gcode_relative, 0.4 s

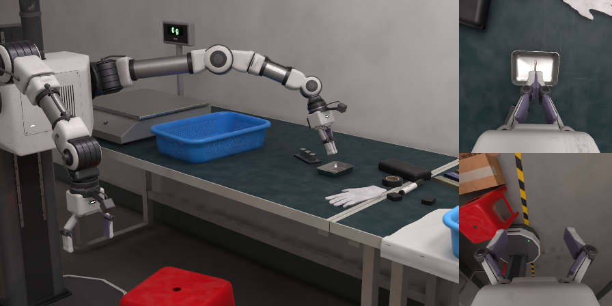R 680 -247 55, 0 0 -100, 0 -100 0, 96. L 673 693 75, 42 0 -91, 0 -100 0, 0. Camera 1919 -1020 694, -68 68 -29, 71 71 -1

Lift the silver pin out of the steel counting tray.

T1 G91 G1 X0.1 Y0.1 Z0.0
T2 G91 G1 X-2.7 Y-2.8 Z-8.4 A-0.2 B1.2 C0.0 S40.0
